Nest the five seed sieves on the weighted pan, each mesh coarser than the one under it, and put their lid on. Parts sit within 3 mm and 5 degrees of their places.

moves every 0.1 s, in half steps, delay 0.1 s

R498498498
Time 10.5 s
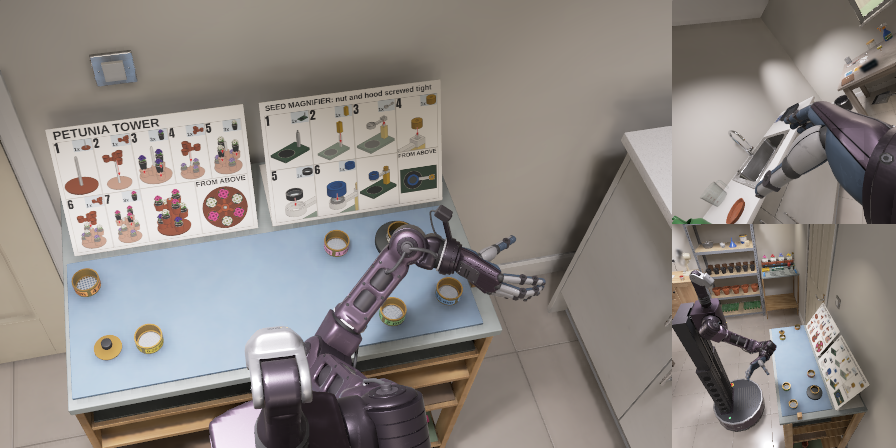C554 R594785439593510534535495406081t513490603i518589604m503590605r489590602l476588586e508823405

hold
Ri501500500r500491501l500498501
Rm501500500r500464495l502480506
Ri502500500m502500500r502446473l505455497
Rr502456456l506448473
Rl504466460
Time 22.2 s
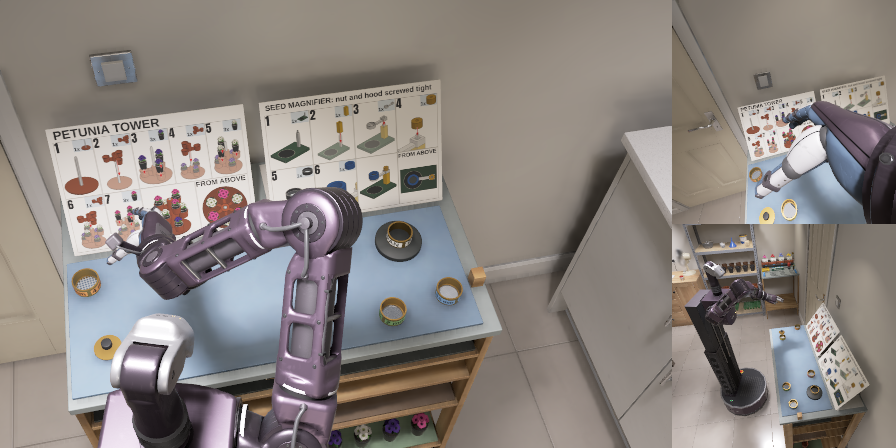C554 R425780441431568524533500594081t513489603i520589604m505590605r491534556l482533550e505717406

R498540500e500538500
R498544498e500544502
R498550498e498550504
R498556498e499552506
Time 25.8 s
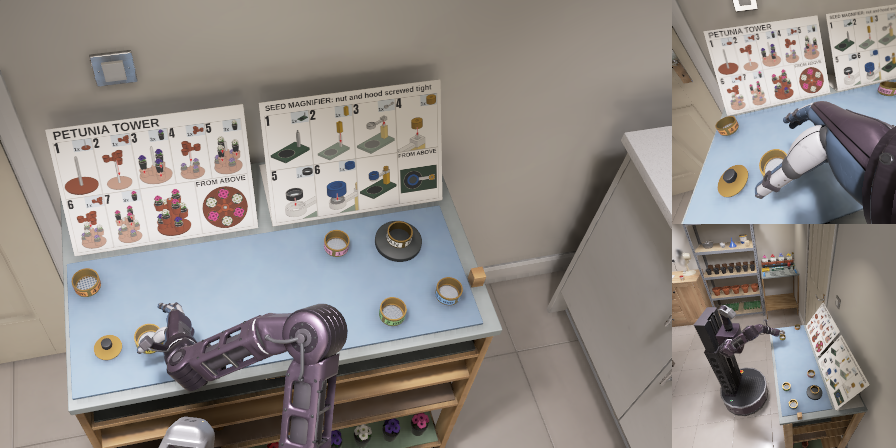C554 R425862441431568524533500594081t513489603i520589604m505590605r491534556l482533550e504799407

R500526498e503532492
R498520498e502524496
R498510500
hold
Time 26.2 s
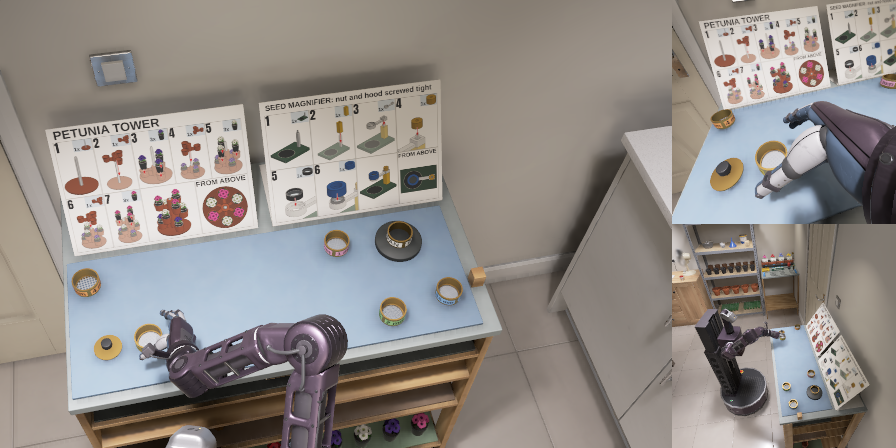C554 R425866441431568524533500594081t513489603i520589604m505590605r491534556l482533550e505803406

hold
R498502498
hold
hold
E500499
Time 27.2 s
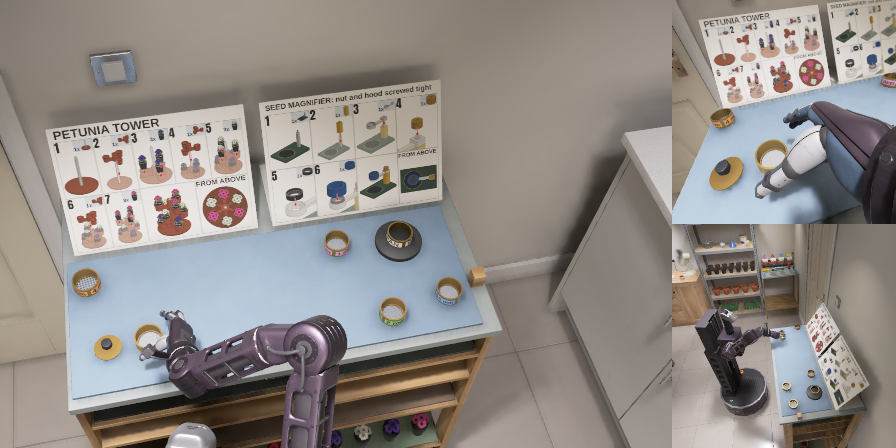C554 R425866441431568524533500594081t513489603i520589604m505590605r491534556l482533550e505803406

hold
hold
hold
hold
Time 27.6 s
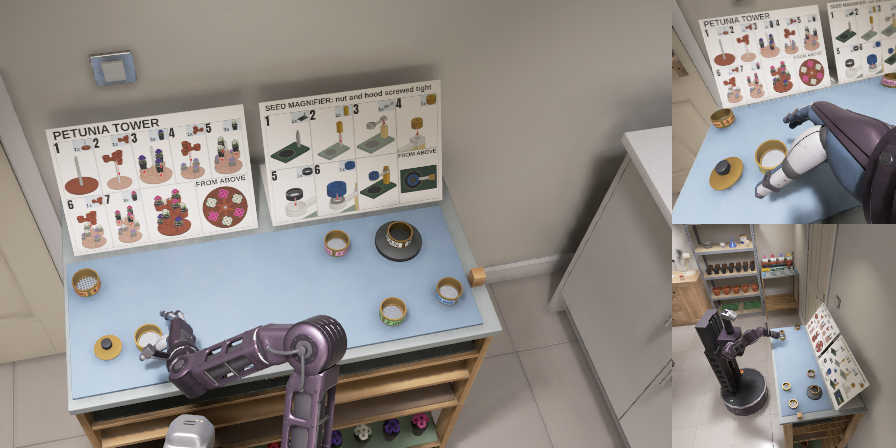C554 R425866441431568524533500594081t513489603i520589604m505590605r491534556l482533550e505803406

hold
hold
R505508508
R509518515
R499534520e502536530
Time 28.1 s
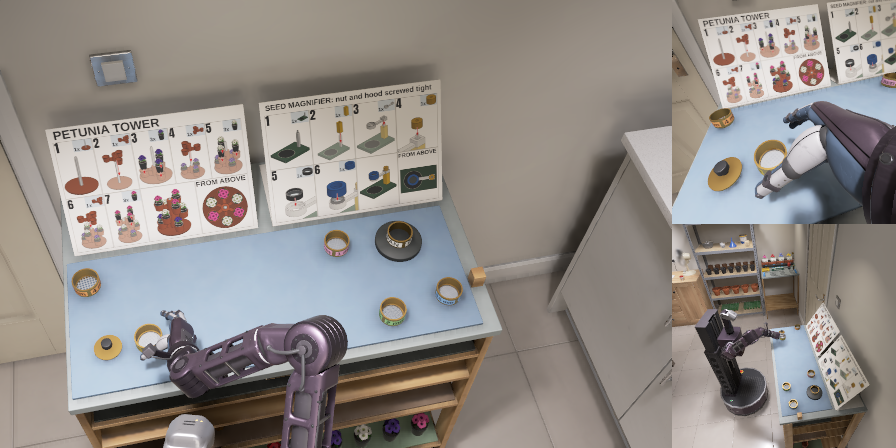C554 R426868443431568524533500594081t513489603i520589604m505590605r491534556l482533550e506805407

R483544519e489552541
R471548516e475552542
R469542512
R472534508
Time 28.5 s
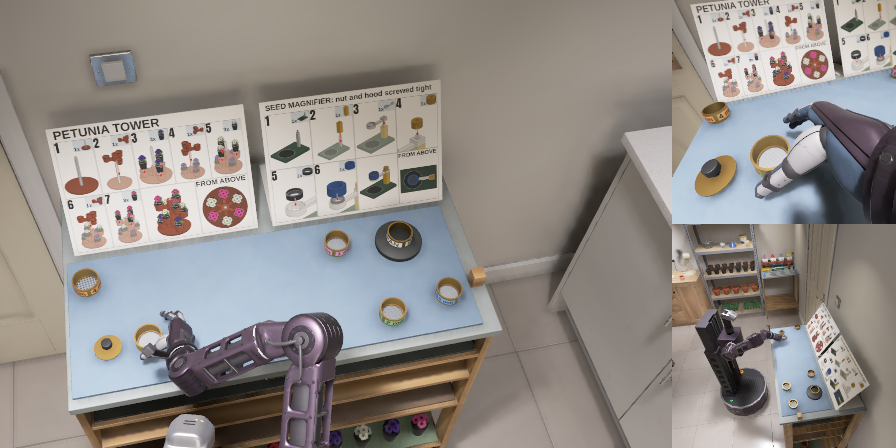C554 R422876446431568524533500594081t513489603i520589604m505590605r491534556l482533550e502814415

R480526505
R490514501
hold
hold
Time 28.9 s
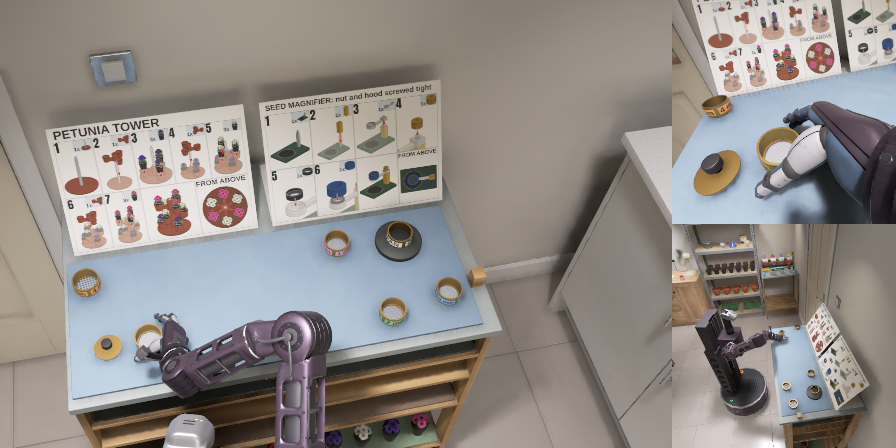C554 R419880447431568524533500594081t513489603i520589604m505590605r491534556l482533550e499817417

hold
hold
R500500500
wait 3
Rt500511501i500485501m500488500
Rt500512501
Rt500513501i500487500m500488500
Rt500512500i500490500m500488500
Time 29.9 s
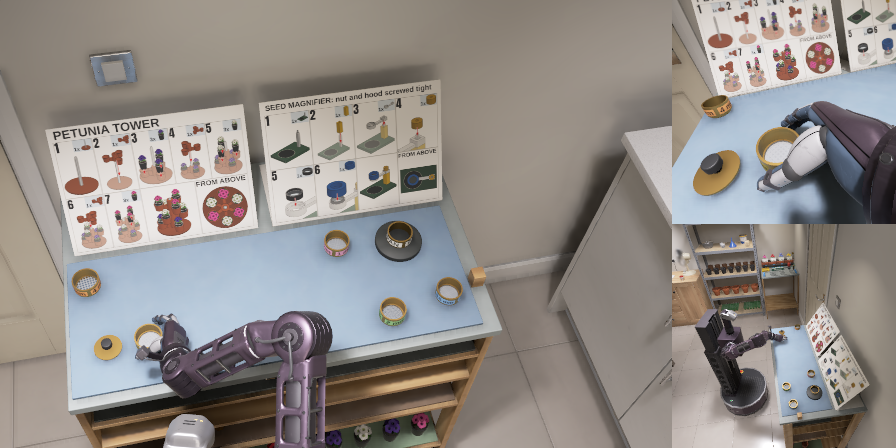C554 R420880447431568524533500594065t513500605i520575606m505579605r491534556l482533550e499817417

Rt500512500i500495500m500488500
Rt500501500i500499500m500495500
Rt500504500i500498500m500499500
Rt501513500i500494500m500496499r500500498l500500498
Rt501522498i499490499m500492498l501500498
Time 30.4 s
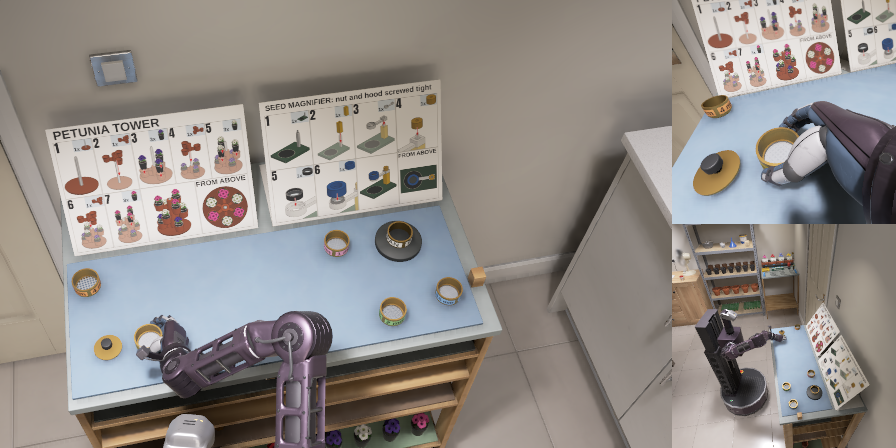C554 R420880447431568524533500594053t513506605i520571606m505572605r491534555l482533549e499817417

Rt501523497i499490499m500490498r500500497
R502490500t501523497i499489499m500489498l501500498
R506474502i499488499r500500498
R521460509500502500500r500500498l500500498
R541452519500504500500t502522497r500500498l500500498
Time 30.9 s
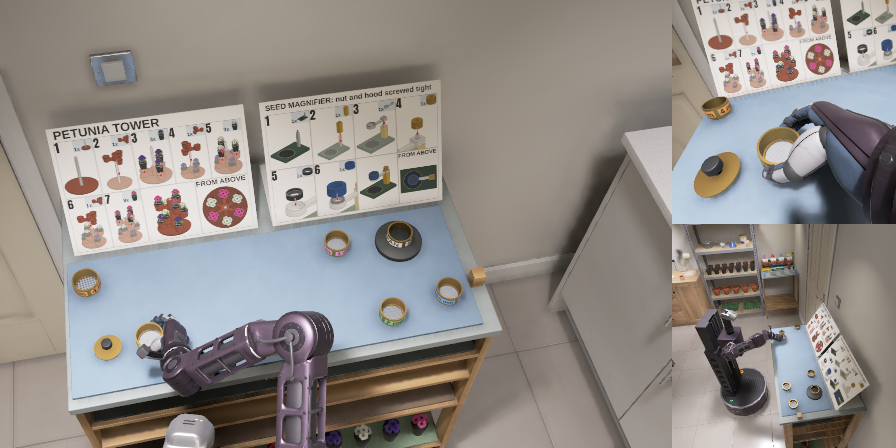C554 R421877448431568524533500594052t512507605i520571605m505572605r492534552l482533547e502814415

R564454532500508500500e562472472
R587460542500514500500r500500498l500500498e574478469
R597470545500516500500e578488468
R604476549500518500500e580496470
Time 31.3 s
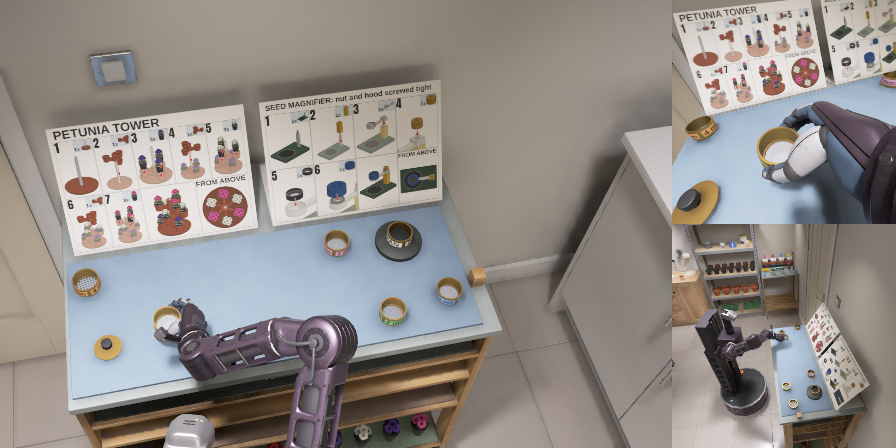C554 R435868455432568529539500592052t513507605i520571605m505572605r492534550l482533545e516810409

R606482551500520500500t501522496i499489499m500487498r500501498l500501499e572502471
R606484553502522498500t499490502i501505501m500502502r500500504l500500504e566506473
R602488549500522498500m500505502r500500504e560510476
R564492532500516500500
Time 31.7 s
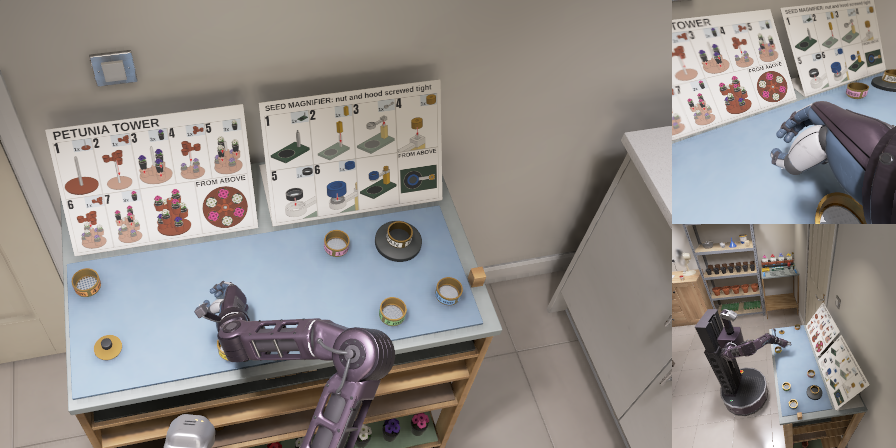C554 R456865465437568538551500586026t514523603i519561605m505562605r492534551l482533546e530811404

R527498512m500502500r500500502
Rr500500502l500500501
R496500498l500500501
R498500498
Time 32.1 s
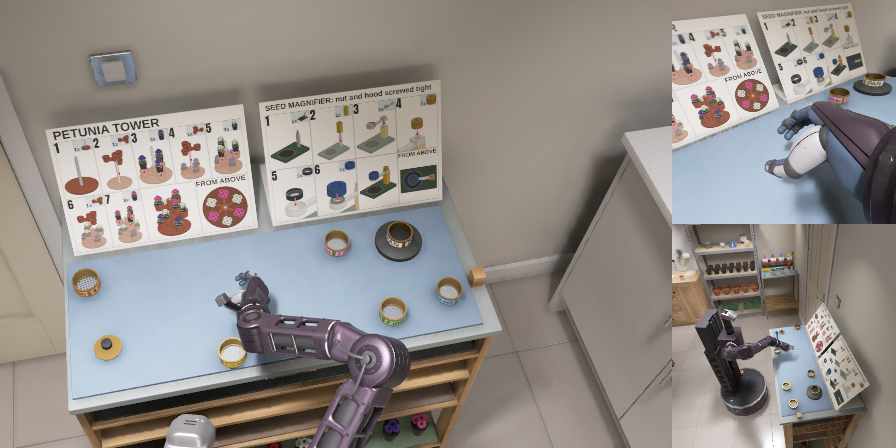C554 R462864468439568541556500583039t513514605i520566606m505565605r492534554l482533549e532812403

Rt500498500i500501500m500501500r500500501l501500501
R503500490500496500500t500487500i500513500m500513500
R508500477500492500500t500479499i500521499m500522500
R512500469500484500500t500481499m500519500
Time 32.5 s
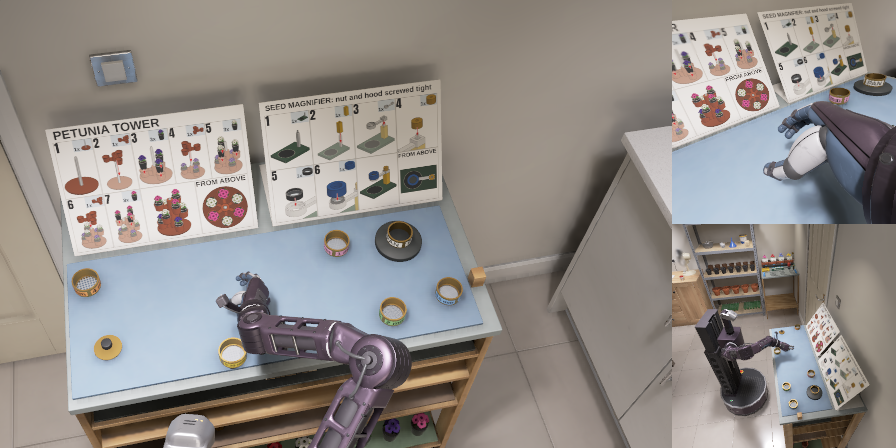C554 R463865467438568539554500584061t513503605i520577606m505577606r492534555l482533550e534812402

R514500465500476500500i500510499e557528478
R514500465500470500500e562534474
R518502465500464500500e564536467
R516500465500462498500e560534466
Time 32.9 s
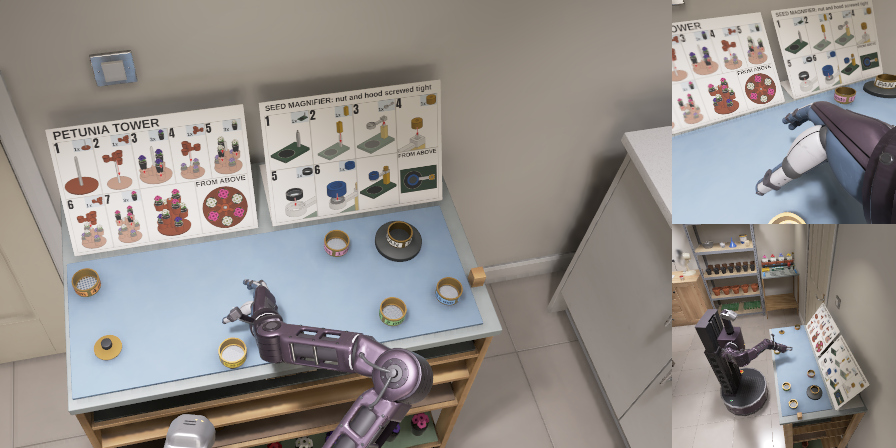C554 R466865459431568527537500593081t513492604i520587605m505587605r492534556l482533550e545818397

R516500465500462498500e554534466
R514500465500462500500e548532467
R514502465498460500500e542526465
R514500465498460500500e534522468
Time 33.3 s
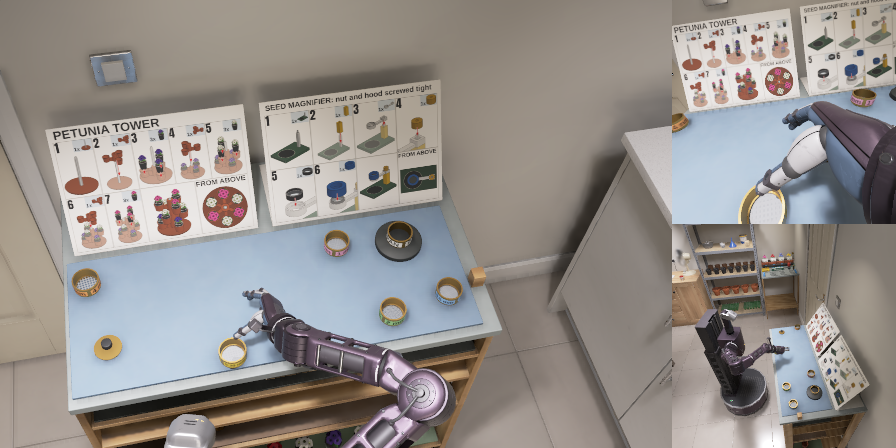C554 R470865452427568508511500599081t513492604i520587605m505587605r492534556l482533550e555824390

R516498467500462498500e530522470
R514498467502468498500e530530476
R514500467502472500500
R510502469500478500500
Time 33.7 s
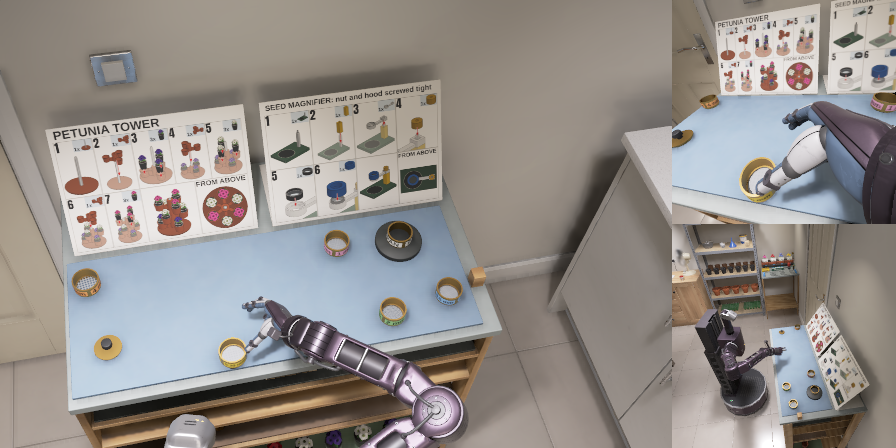C554 R473865445427568492489500599081t513492604i520587605m505587605r492534556l482533550e561829385

R504504476500484500500
R499504482
hold
hold
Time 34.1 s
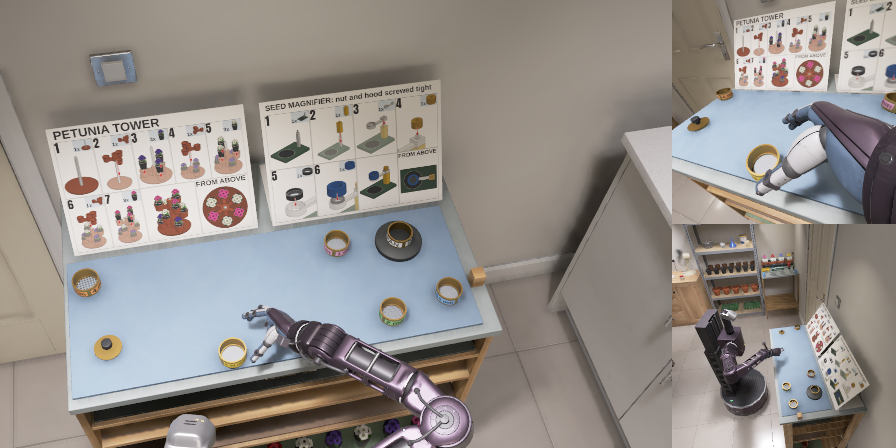C554 R474866441428568487482500598081t513492604i520587605m505587605r492534556l482533550e563832383

hold
R486516499
R474536498
R462552497e486512533
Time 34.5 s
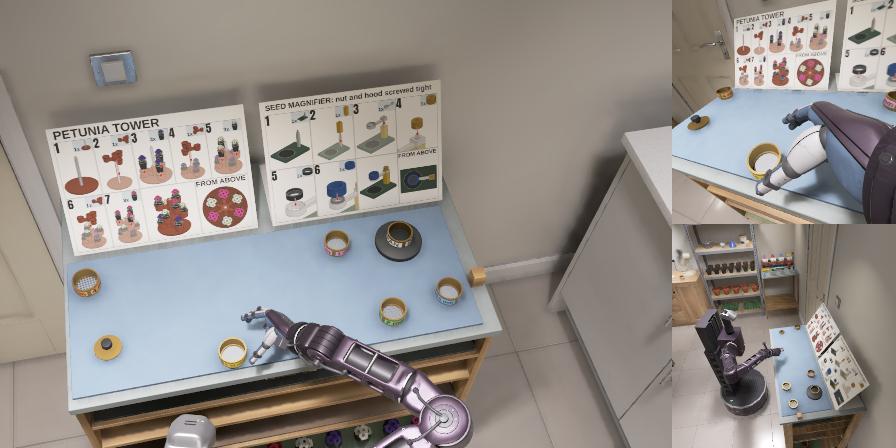C554 R472869441428568487482500598081t513492604i520587605m505587605r492534556l482533550e562832385

R458556497
R460550495500498500500
R470538496
R482520497
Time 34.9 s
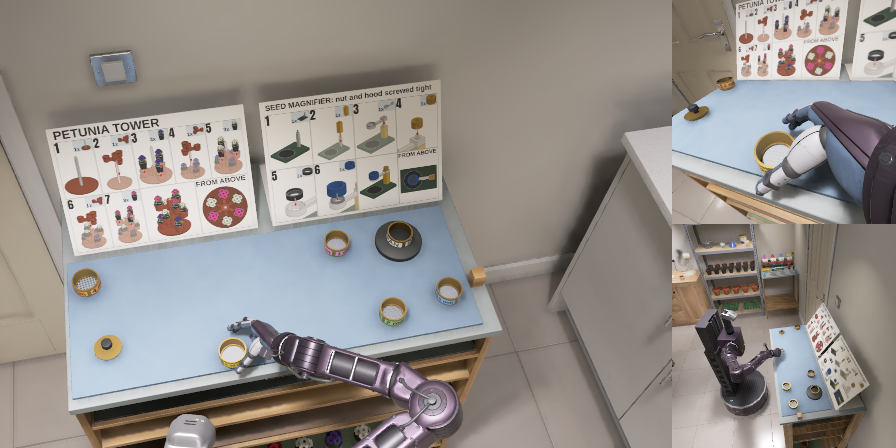C554 R464879440428568486481500598081t513492604i520587605m505587605r492534556l482533550e558836393

hold
hold
hold
Rt500514501i500487501m500489500
hold
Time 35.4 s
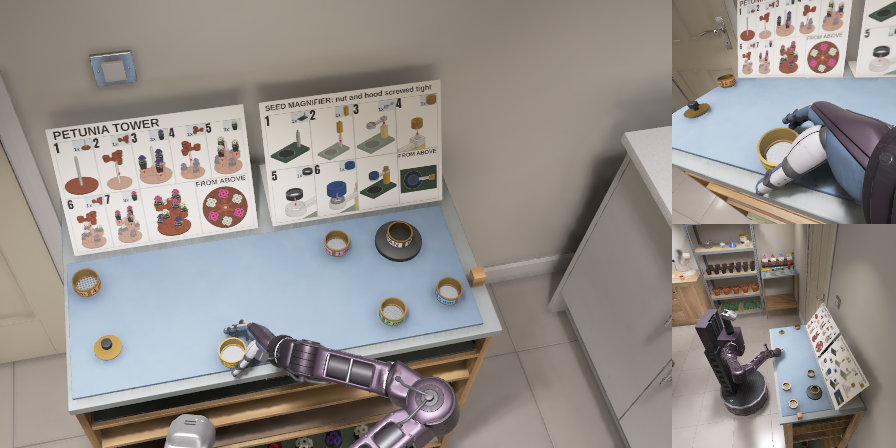C554 R464880440428568486481500598078t513494605i520584606m505585606r492534556l482533550e558837393

Rt500512500i500489500m500489500
Rt500508499i500492499m500488500
Rt500509500i500491500m500489500
Rt500505500i500499500m500497500
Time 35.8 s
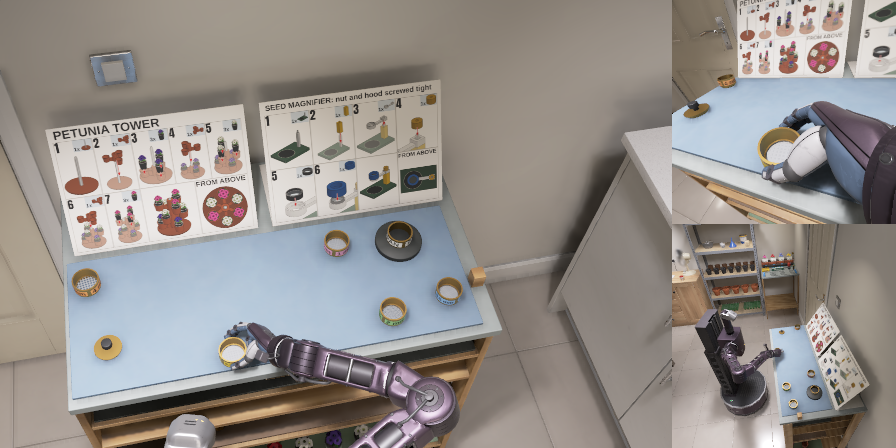C554 R464879440428568486481500598053t513506605i520571606m505572606r492534556l482533550e558837393

Rt501515499i499497500m500496499r500500498l500500498
Rt501524497i499494499m500493498
Ri499492499m500491498r500500497
Rt501522497i499489499m500488498l500500498
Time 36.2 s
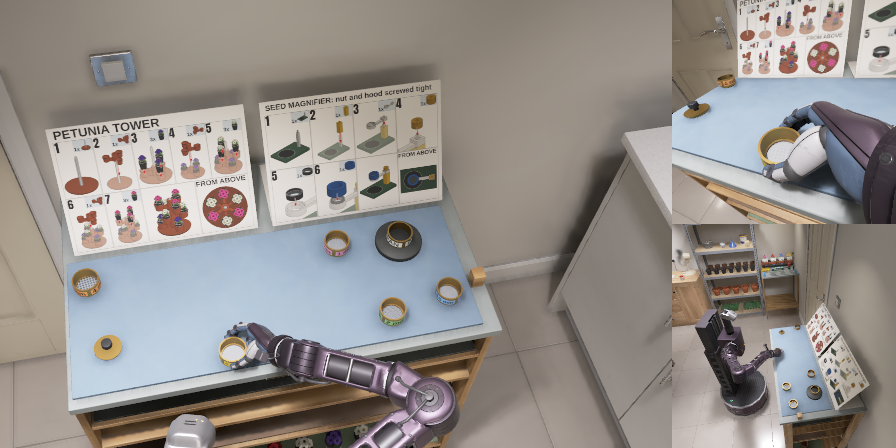C554 R464879440428568486481500598051t513509605i520572605m505573605r492534553l482533548e558837393

Ri499488499m500487498r500500498
Rr500500498l501500498
Rr500500498l501501498
R500498498
R502484502r500500498l500500498
R506468506500502500500
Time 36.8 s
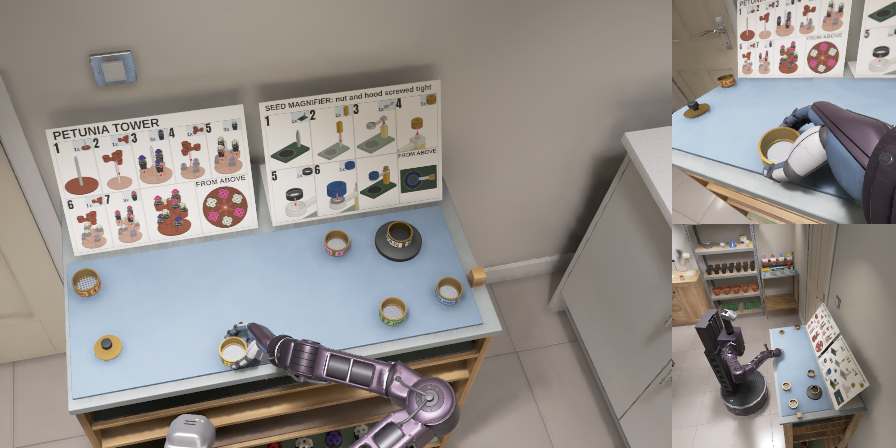C554 R464879441428568486481500598051t513508605i520571605m505572605r492534550l483534545e558836393

R521454519500508500500
R542452533500514500500r500501498l500501499
R566458552500524500500e516486465
R579466563500530500500
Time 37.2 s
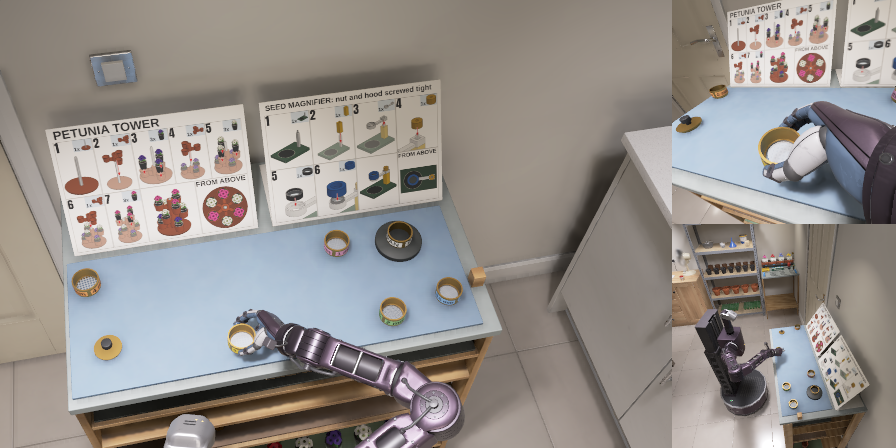C554 R472870447427568493490500599051t513508605i520571605m505572605r492534548l482534543e560832388

R583474566500534498500
R587478568500538498500
R585482568500540500500r499501499e513516487
R583486566502542500500
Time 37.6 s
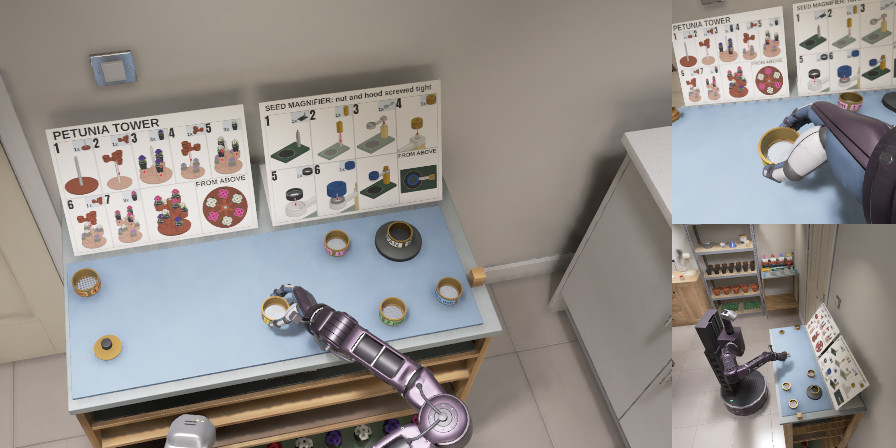C554 R491865463428568513518501598051t513508605i520571605m505572605r492535547l482535543e563833384

R581490564502542500500
R579490563502542498500
R577490563500542498500
R575490563500542498500
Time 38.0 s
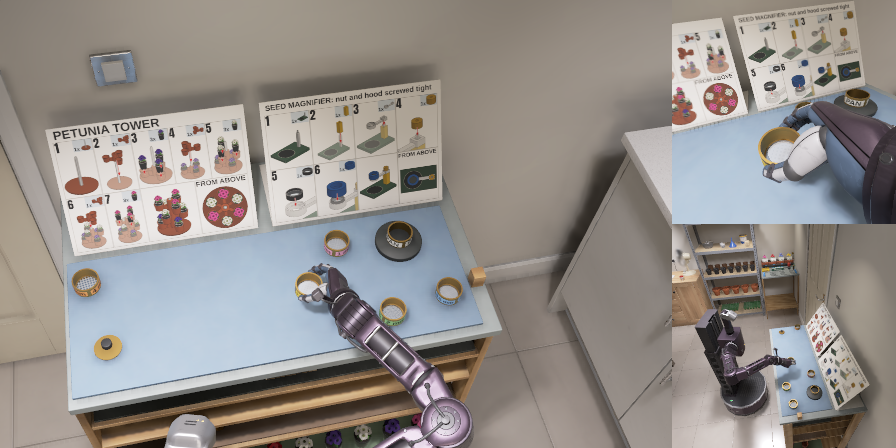C554 R506863475434568531542500591051t513508605i520571605m505572605r491535547l482535543e563834384

R575492563500540500500
R577494565502542500500
R579494565502542500500e480490527
R581494566502542498500e474488534
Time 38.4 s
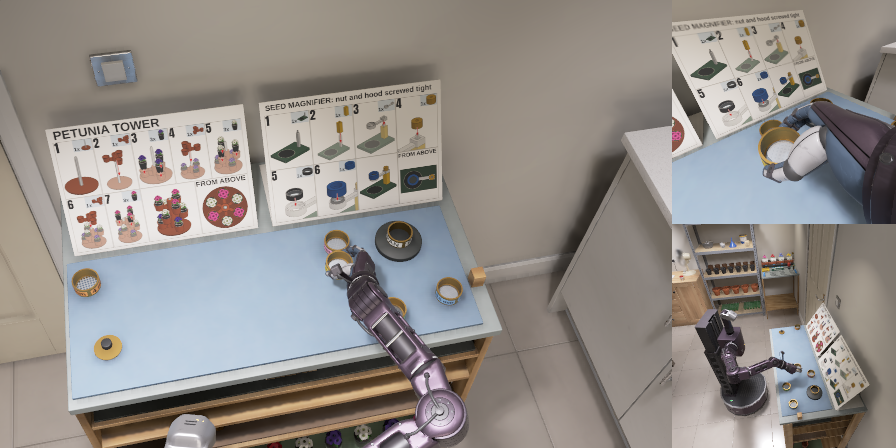C554 R522862488445568548566500575051t513508605i520571605m505572605r491535547l482535543e560833388

R581494568500540498500e471490538
R583496572500540498500e465496547
R583498572500536500500e459500551
R581500570502532500500
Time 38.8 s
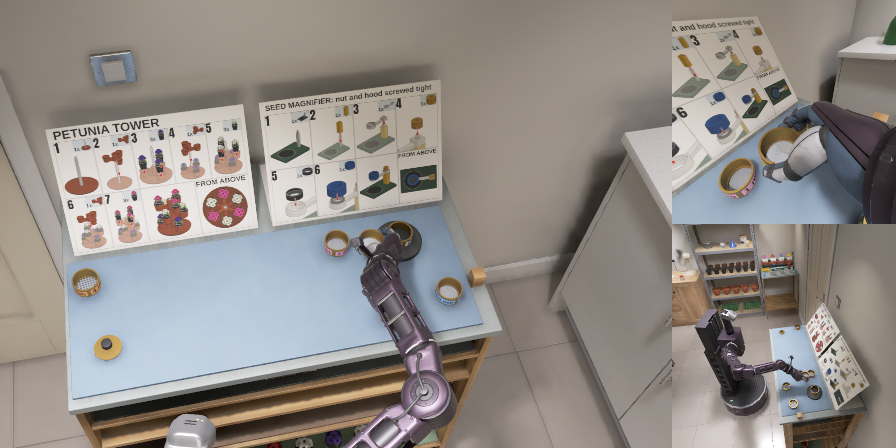C554 R540862503459568560583501556051t513508605i520571605m505572605r491535547l482535543e554832397

R570504561502526498500
R558508550502518498500
R538516533
R519520519
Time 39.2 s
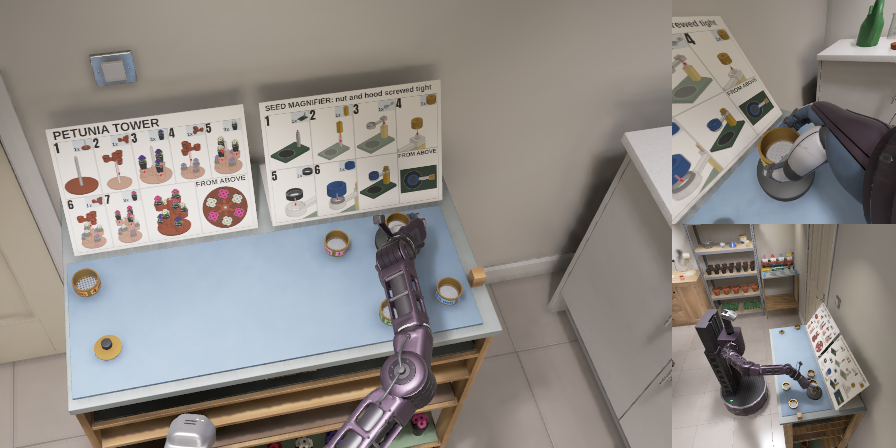C554 R553864514467568565590500544051t513508605i520571605m505572605r491535547l482535543e546836406

R507514508
hold
R498498498500502500500
hold
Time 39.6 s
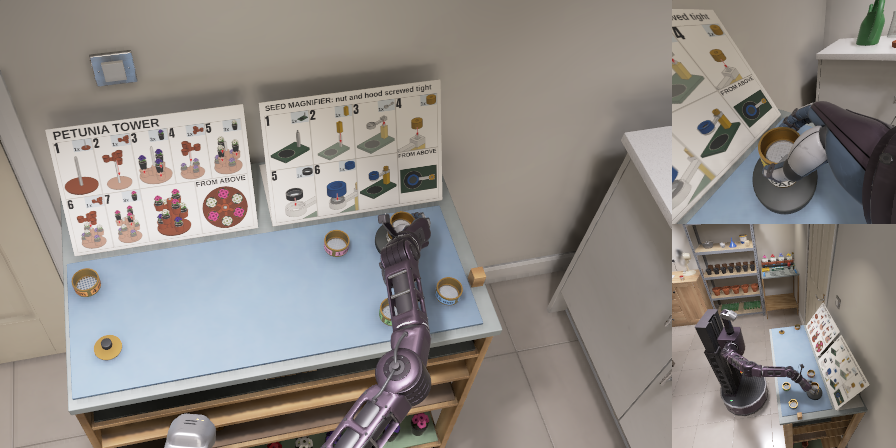C554 R554866515468568566590500544051t513508605i520571605m505572605r491535547l482535543e545837407

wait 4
R496496498
hold
hold
R498498496
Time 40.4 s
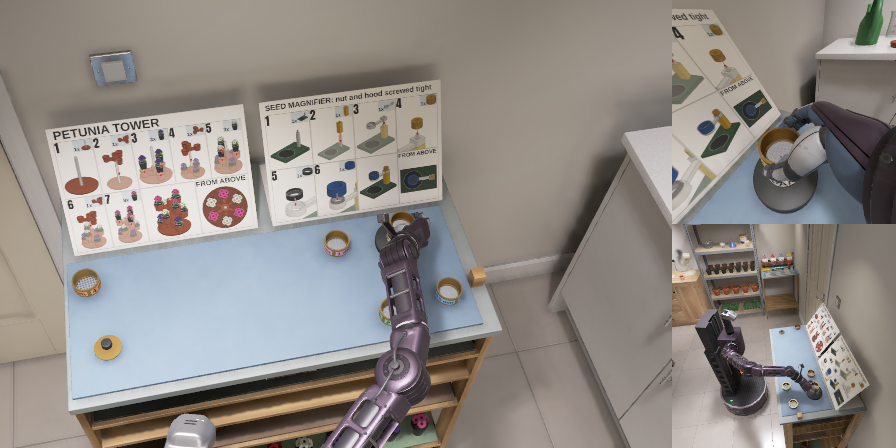C554 R554865515468568566590500544051t513508605i520571605m505572605r491535547l482535543e545837408

hold
hold
R498504500
R500512504
R498516502
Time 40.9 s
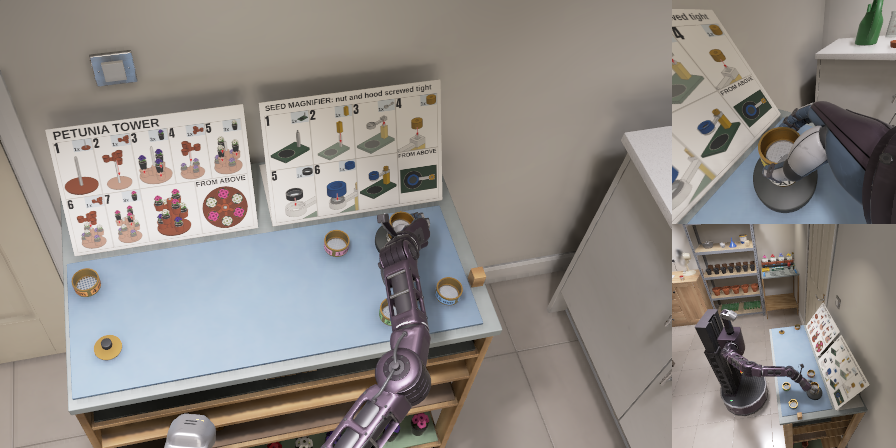C554 R554866515468568566590500544051t513508605i520571605m505572605r491535547l482535543e545838408

R498512500
R498510498
R500508498
R498508498
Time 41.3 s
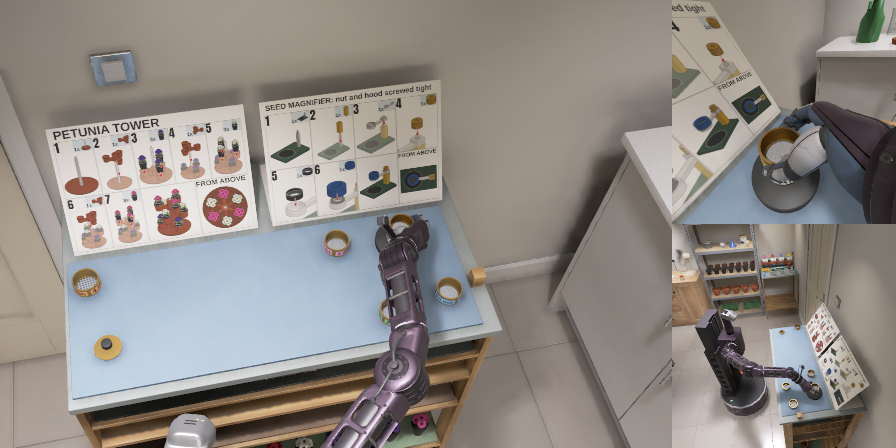C554 R554869516468568566590500544051t513508605i520571605m506572605r491535547l482535543e545839408

R498504496
R498502496
hold
hold
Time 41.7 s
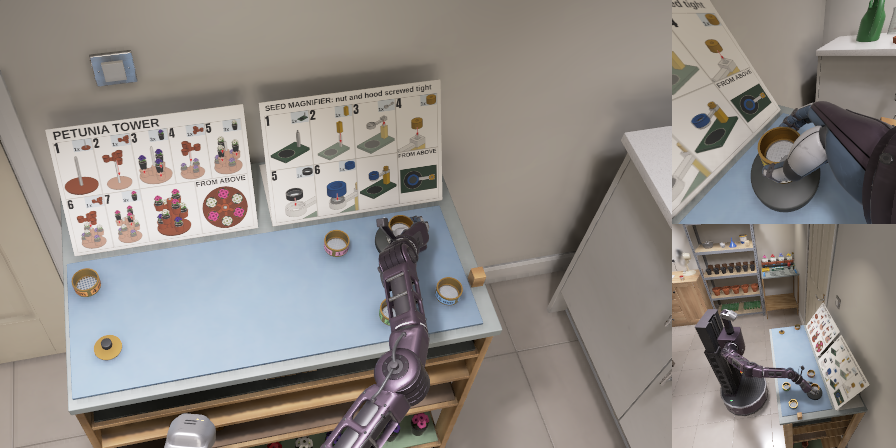C554 R554870516468568566590500544052t514508605i520572605m506573605r491535547l482535543e545839408

Rt501511499i499495500m499494499
R498498498t499500500i499500500m500499500
R498496498t500498500i500502500m500502500
R498494496t500496500i500504500m500504500
R501486490t500490500i500510500m500510500r500500501l500500501
R507478481t499485499i500512500m500515500r500499505l500499503
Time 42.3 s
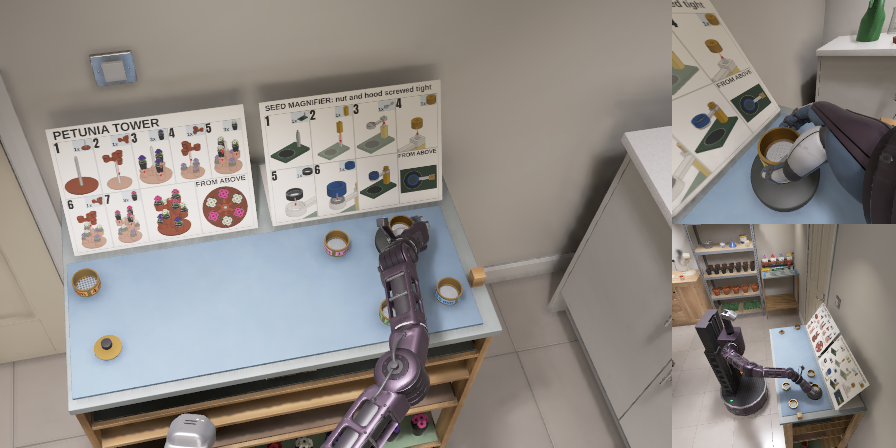C554 R554869515468568566590500544067t513501605i520579606m506580606r491535548l482535544e545839408

R514468467502506500500t499488499i500508500m500510500r500500504
R523466450502510500500i500505499r500499503l500499504
R535476427502518500500t500499500i500502500r500500502l500499503e556488436
R546488411502522500500l501499503e565502423
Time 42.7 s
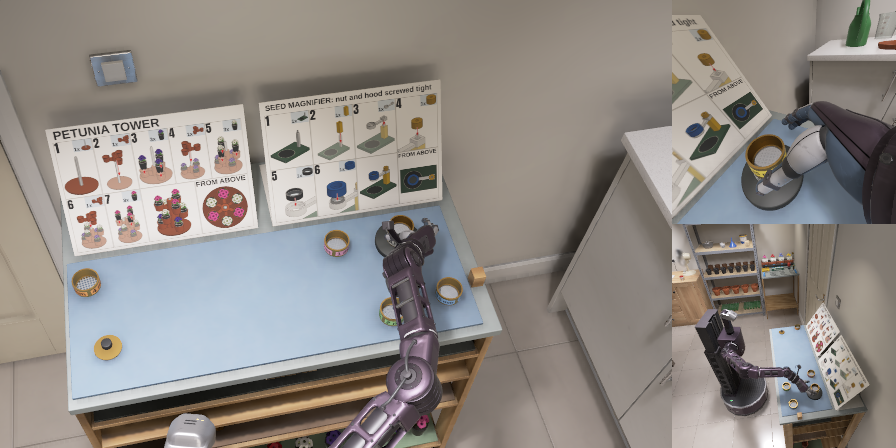C554 R559864506473568568593499538081t512491604i520586605m506587606r491534552l482533548e553835399

R551498398504528502500r500500502
R553506394504530502500
R553508394504530502500r500500502l500500501
R553508396504528500500
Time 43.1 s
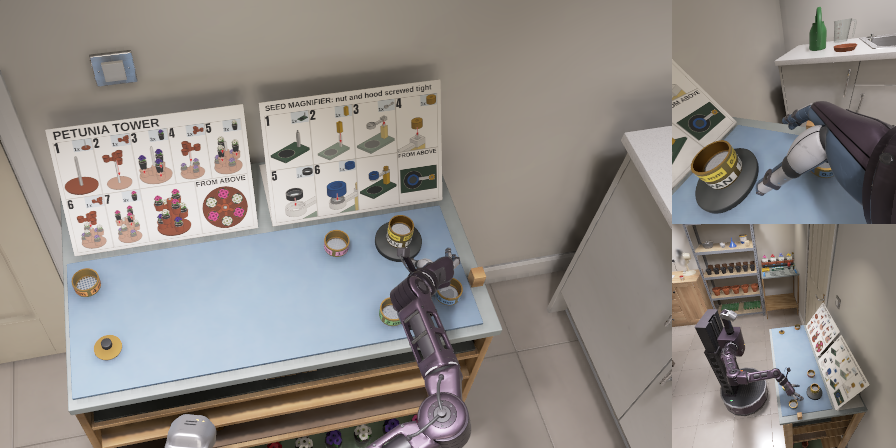C554 R571865483488565575599500516081t513492604i520587605m506587606r491534554l482533550e565839382

R548506406502524500500
R539504421502518500500r500500501
R528504442500512500500
R519504461500506500500
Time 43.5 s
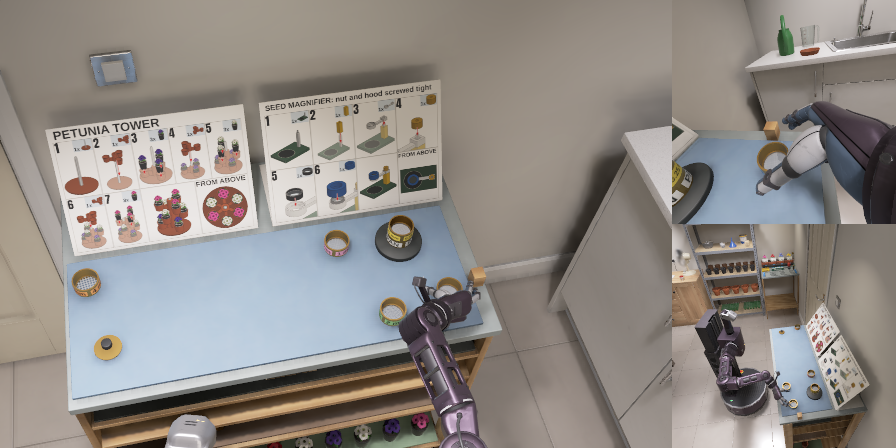C554 R579866470496564577600499505081t513492604i520587605m506587606r491534555l482533550e571845369

R511502481
hold
hold
hold
hold
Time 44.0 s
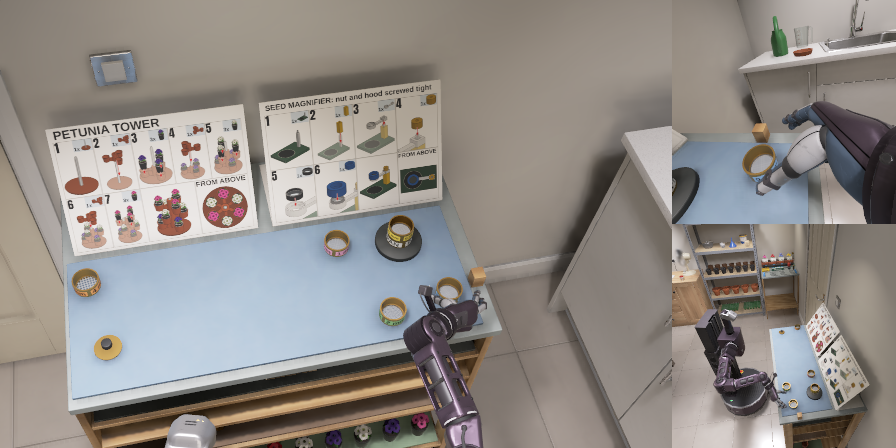C554 R580866468497564577600499505081t513492604i520587605m506587606r491534555l482533550e572847367

hold
R498500500
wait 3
R499510510
R498522522
R498536532
R499540538
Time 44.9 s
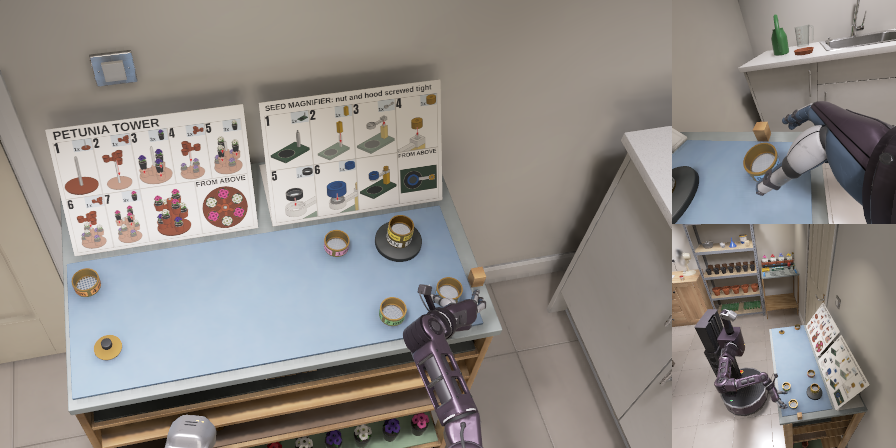C554 R580869471497564577600499505081t513492604i520587605m506587606r491534555l482533550e571846371

R499542538
R497538536
R498530528
R497522520
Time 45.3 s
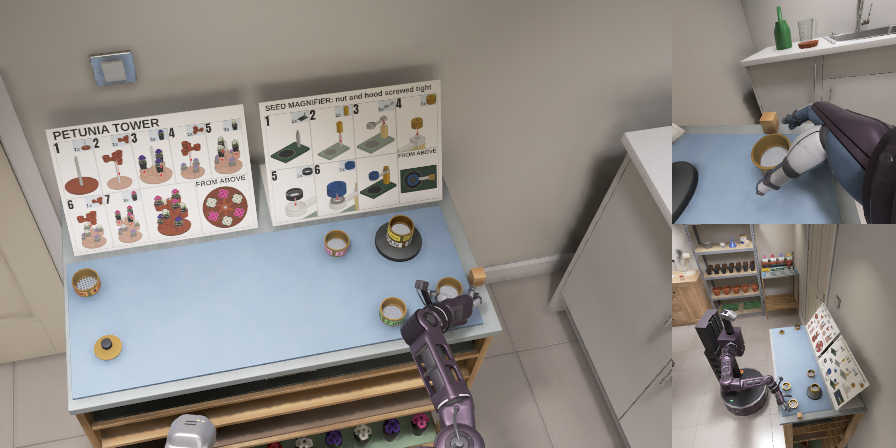C554 R580877478497564577600499505081t513492604i520587605m506587606r491534555l482533550e569846378

hold
R498504502
hold
hold
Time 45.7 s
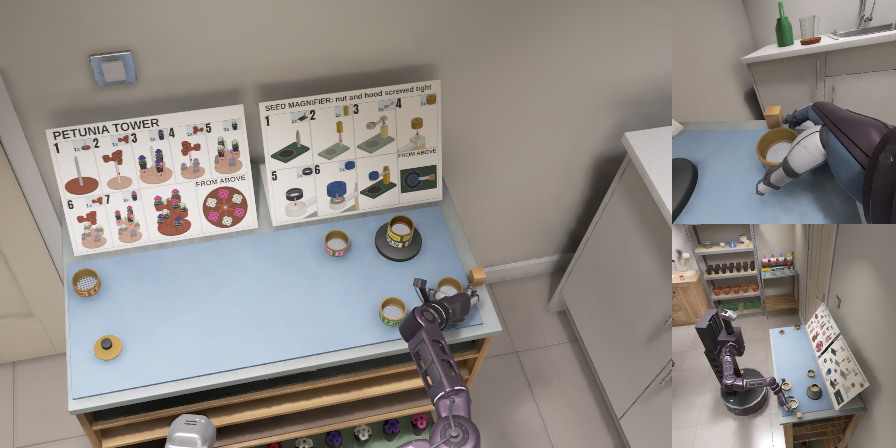C554 R580880480497564577600499505081t513492604i520587605m506587606r491534555l482533550e568846379

Rt500513500i499489500m500489499
hold
Rt500512500i500490500m500488500
Rt500510500i500490500m500488501
Rt500507500i500490500m500489500
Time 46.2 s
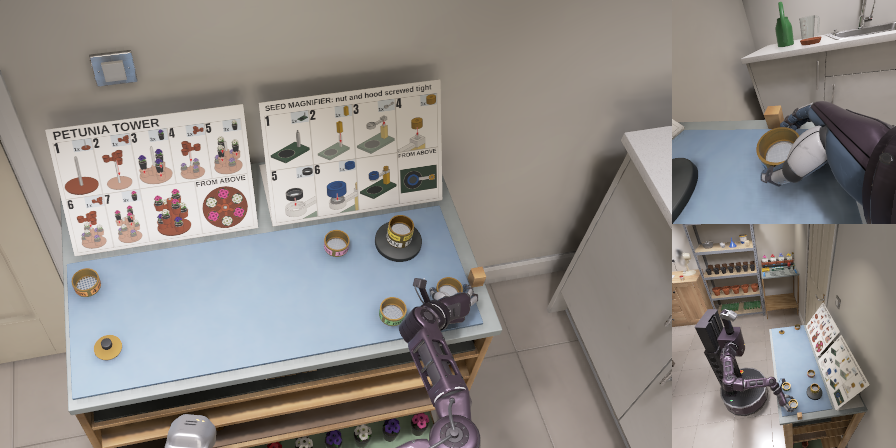C554 R580880480497564577600499505058t513505604i520575606m506575605r491534555l482533550e568846379

Rt500502500i500500499m499500500
Rt500511499i500501499m500498499r500500499l500500499
Rt501520498i500497500m500495499r500500497l501500498
Rt501524496i499491500m500490498
